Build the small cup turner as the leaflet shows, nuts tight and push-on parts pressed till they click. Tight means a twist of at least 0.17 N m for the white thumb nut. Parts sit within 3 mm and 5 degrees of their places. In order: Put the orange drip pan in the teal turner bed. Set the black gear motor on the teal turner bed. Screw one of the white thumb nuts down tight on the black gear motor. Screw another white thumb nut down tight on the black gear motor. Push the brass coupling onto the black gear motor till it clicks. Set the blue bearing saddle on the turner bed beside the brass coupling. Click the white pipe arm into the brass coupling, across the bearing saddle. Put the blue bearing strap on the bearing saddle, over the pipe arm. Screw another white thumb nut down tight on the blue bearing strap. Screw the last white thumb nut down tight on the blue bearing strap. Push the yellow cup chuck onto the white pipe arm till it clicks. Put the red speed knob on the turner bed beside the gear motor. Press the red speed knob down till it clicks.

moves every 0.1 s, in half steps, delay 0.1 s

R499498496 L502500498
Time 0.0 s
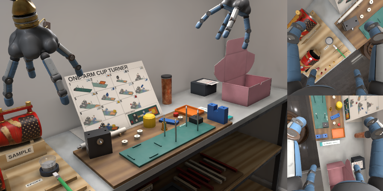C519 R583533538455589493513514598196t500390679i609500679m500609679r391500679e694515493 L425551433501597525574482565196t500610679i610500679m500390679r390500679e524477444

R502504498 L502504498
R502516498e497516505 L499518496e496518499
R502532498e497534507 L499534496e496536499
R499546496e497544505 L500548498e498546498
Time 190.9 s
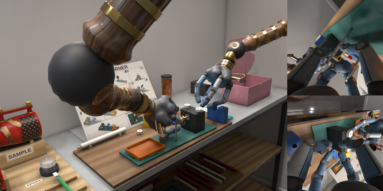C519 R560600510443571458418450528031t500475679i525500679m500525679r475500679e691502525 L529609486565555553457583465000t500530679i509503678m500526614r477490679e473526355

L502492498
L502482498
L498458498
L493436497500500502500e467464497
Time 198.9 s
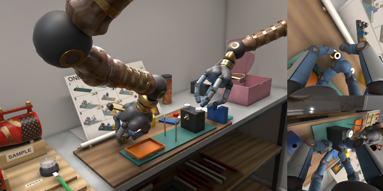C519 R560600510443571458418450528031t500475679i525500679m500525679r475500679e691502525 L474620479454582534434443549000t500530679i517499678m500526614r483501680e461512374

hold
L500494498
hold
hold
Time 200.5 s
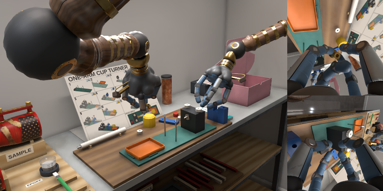C519 R560600510443571458418450528031t500475679i525500679m500525679r475500679e691502525 L501585483513586550401514503000t500530679i518499678m500526614r483501679e465515347

L586486513496476431500
L580500512492478432500
L568518511486480431500e547550509
L555534507482482434500
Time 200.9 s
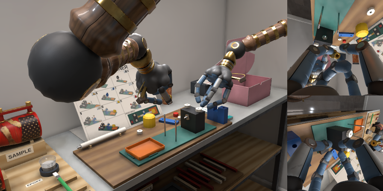C519 R560600510443571458418450528031t500475679i525500679m500525679r475500679e691502525 L518582486540575552417554486000t500530679i518499678m500526614r483501679e471522347

L538550504484486442500
L525560501486490454500
L512562498490494471500
L505560497495498487500
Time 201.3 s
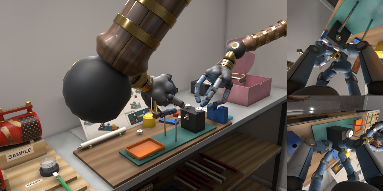C519 R560600510443571458418450528031t500475679i525500679m500525679r475500679e691502525 L528594487565558549452582468000t500530679i518499678m500526614r483501679e484534350

L502556498497500496500
L502550498
L502536498
L499524496500498500500
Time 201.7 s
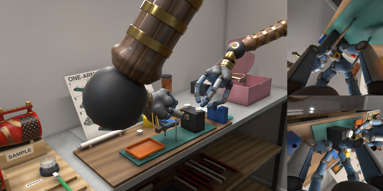C519 R560600510443571458418450528031t500475679i525500679m500525679r475500679e691502525 L529605487567556548455583467000t500530679i518499678m500526614r483501679e488537353

L499510496
hold
L500498498
hold
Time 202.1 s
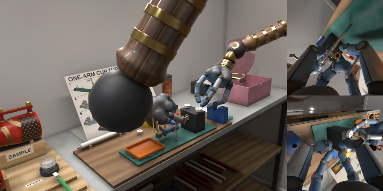C519 R560600510443571458418450528031t500475679i525500679m500525679r475500679e691502525 L529608487567556549455583467000t500530679i518499678m500526614r483501679e489538353

hold
L500500498504496497500
L502502498507492494500
L507500503505494495500
L511498506
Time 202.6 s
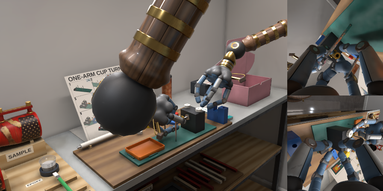C519 R560600510443571458418450528031t500475679i525500679m500525679r475500679e691502525 L529608487567553553458585467000t500530679i518499678m500526614r483501679e492539351

hold
L502500500
hold
hold
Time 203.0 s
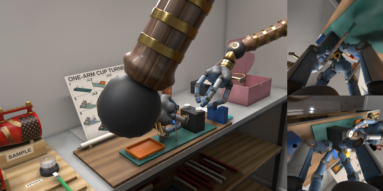C519 R560600511443571458418450528031t500475679i525500679m500525679r475500679e691502525 L530608488567552553459585467000t500530679i518499678m500526614r483501679e492540352

hold
L499498496502498500500
hold
L502498498
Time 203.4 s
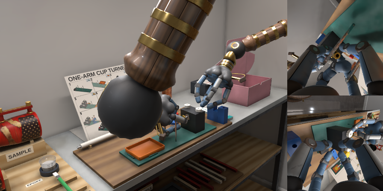C519 R560600510443571458418450528031t500475679i525500679m500525679r475500679e691502525 L530608488566552554459585468000t500530679i518499678m500526614r483501679e493540351

hold
hold
hold
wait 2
L502500500498502500500
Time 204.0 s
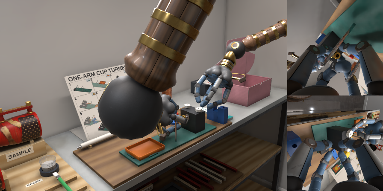C519 R560600510443571458418450528031t500475679i525500679m500525679r475500679e691502525 L530608488567552554459585468000t500530679i518499678m500526614r483501679e493540351

L504500501
L504500501
L504498499
L504498499
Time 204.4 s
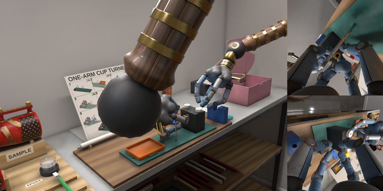C519 R560600511443571458418450528031t500475679i525500679m500525679r475500679e691502525 L531608489567553552459585467000t500530679i518499678m500526614r483501679e493540352

L504498501
hold
L504498499
hold
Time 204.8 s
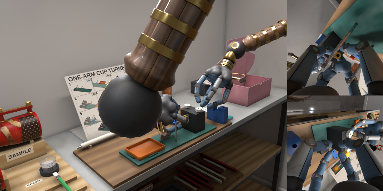C519 R560600510443571458418450528031t500475679i525500679m500525679r475500679e691502525 L532608489567553553459585467000t500530679i517500677m500526614r483502679e493540353

L502498500
L502498500
hold
hold
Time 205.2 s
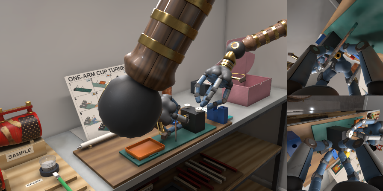C519 R560600510443571458418450528031t500475679i525500679m500525679r475500679e691502525 L532608489567553553459585467000t500530679i517500677m500526614r483502679e493540353

L499498496e495496503
L497498495e494496501
Le496498501
L501496496
hold
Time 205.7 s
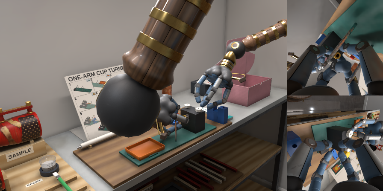C519 R560600510443571458418450528031t500475679i525500679m500525679r475500679e691502525 L531608489567553553459585467000t500530679i517499677m500526614r483502680e492540352

hold
hold
L502498500
hold
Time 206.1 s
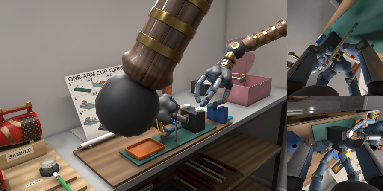C519 R560600510443571458418450528031t500475679i525500679m500525679r475500679e691502525 L531608489567553553459585467000t500530679i517499677m500526614r483502680e492539352

L504498499
L504498499
L504498501
L504498501
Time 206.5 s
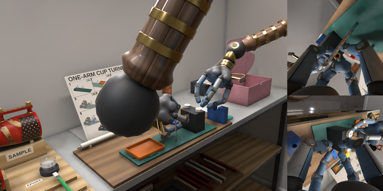C519 R560600510443571458418450528031t500475679i525500679m500525679r475500679e691502525 L532608489567553553459585467000t500530679i517500677m500526614r483502679e492540353

hold
L504498499
hold
hold
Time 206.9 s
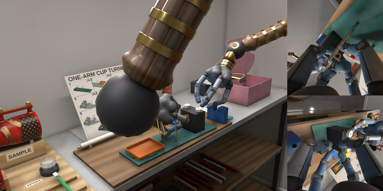C519 R560600510443571458418450528031t500475679i525500679m500525679r475500679e691502525 L532608489567553553459585467000t500530679i517500677m500526614r483502679e492540353

R499504496t500502500i497500500m500497500r503500500
R497510495t500504500i495500500m500495500r505500500
R494516491t500505500i495500500m500495500r506500500
R492518489502500500500t500505500i494500500m500495500r506500500
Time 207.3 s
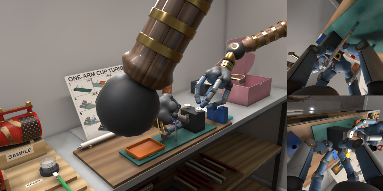C519 R559601510443571458418450528025t500478679i522500679m500522679r478500679e690504524 L532608489567553553459585467000t500530679i517500677m500526614r483502679e492540353

R490520490t500505500i494500500m500495500r506500500
R490518490t500505500i494500499m500495499r506500499
R489512488t500505500i494500499m500494499r506500499
R487504488t500505500i494500500m500495500r506500500
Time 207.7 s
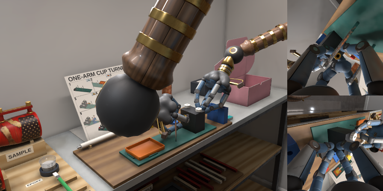C519 R557605508443571458418450527014t500483679i516500679m500517679r484500679e688506524 L532608489567553553459585467000t500530679i517500677m500526614r483502679e492540353

R489500488t500505500m500496500r505500500
R492498491t500505500i495500500m500495500r506500500
R495498495t500506499i493500499m500494499r506500499
R497498496t500506499i494500499m500494499
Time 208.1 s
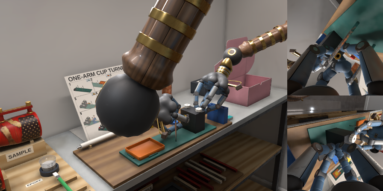C519 R555606507443571458418450527005t500488680i512500680m500512680r489500681e686507524 L532608489567553553459585467000t500530679i517500677m500526614r483502679e492540353

Rt500505497i494500497m500495497r508500496
Rt500507496i491500495m500492496r510500495
Rt500508496 L504500499500500498500
Rt500507497i492501496 L504500499490500492500
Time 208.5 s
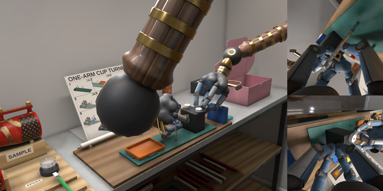C519 R555606507443571458418450527003t500489680i510500681m500511680r489500681e686507524 L532608489567552552459585467000t500530679i517500677m500526614r483502679e492540353

Rr510499495 L502500502485500489500
L502498500498500498500
Rm501493496r509499495 L505498497514500509500
L505498497521500514500
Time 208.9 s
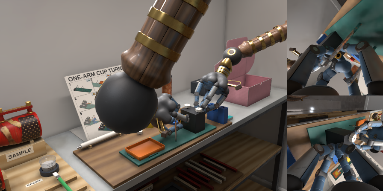C519 R555606507443571458418450527003t500489681i511500681m500511680r489500681e686507524 L532608490568552552460585466000t500530679i517500677m500526614r483503679e492540353

Rt500506496 L504498497519500514500
Ri493502496r509500495 L502498502505500503500i500500503r500495499
L501500504488500490500i497500502r500492498
Rr508500495 L501500504478500484500i496499501r499490498
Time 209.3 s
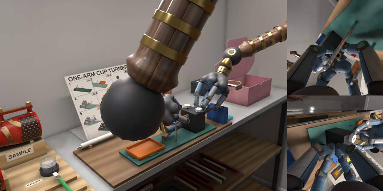C519 R555606507443571458418450527003t500489680i510500680m500511680r489500681e686507524 L532608490566552554458585469000t500530679i518501680m500526614r483500679e493540352

L503500504481500486500i496498500r499491499
Rm501494496r508499495 L504500501497500496500i496495499r500495500
Rt500505497r508499496 L506500499514498509500i497493497r501502501
Ri494502496 L507498496522498516500
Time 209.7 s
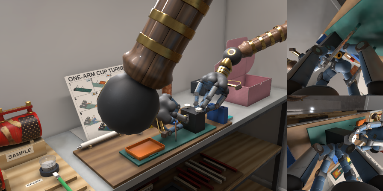C519 R555606507443571458418450527004t500489680i510500680m500511679r489500680e686507524 L532608490568552552460585466000t500530679i516502680m500526614r482495678e493540353

L508496498519500514500
Rm501494497r508500496 L506496501504500501500
L505496503488500490500i501500500r503503499
L503496505478500484500i502500501r505504499e479492537
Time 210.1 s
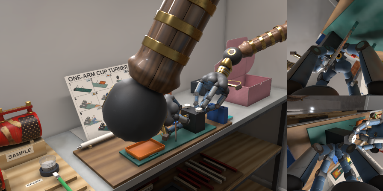C519 R555606506443571458418450527004t500488680i511500680m500512679r489500681e686507524 L533608490566552554458585469000t500530679i517500679m500526614r481499679e494541352

Ri494501497r507500496 L503496505481500486500i503500501r507505498
Rm500495497 L505498503497500496500i502498501r507502498
L506500499514500509500i500495500r506499498
Rt500504497i494501497 L505500497522500516500i497493499r503495498
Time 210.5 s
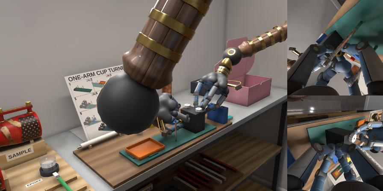C519 R555606507443571458418450527004t500489680i511500680m500512679r489500680e686507524 L532608490568553551461585464000t500530679i520502680m500526614r485504679e492540355

L507502496519500514500
Ri495501497 L506500499504500501500
L504498501490500490500
Rm501495497 L505498503488500490500
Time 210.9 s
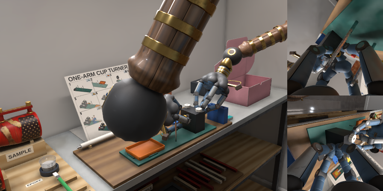C519 R555606506443571458418450527004t500488679i511500680m500512679r489500680e686507524 L533608490565552555457585470000t500530679i519498680m500526614r484502679e495541351

Rr506500496
hold
hold
Rm501496497 L506498501495500495500
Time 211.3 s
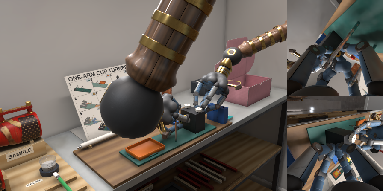C519 R555606507443571458418450527004t500488679i511500679m500512679r489500680e686507524 L532608490567553553459585467000t500530679i520498680m500526614r484502678e493541353

L505496503490500492500
L505496503498500498500
Rm500496498 L507496503509500506500
Rt500499500i501501500m500503501r500499500 L507496503514500509500
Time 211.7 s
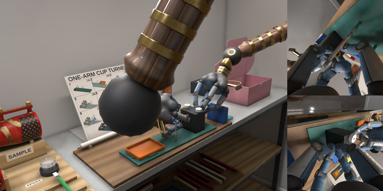C519 R555606507443571458418450527004t500488679i511500679m500512678r489500680e686507524 L532608490567553551460585465000t500530679i520499680m500526614r485502678e493540355

Rt500501500i500502500m500500501r501500500 L508498500514500509500
R499498496t500502499 L507498503504500501500
L507498505492500491500
Ri499501500m501498500 L507498505485500489500
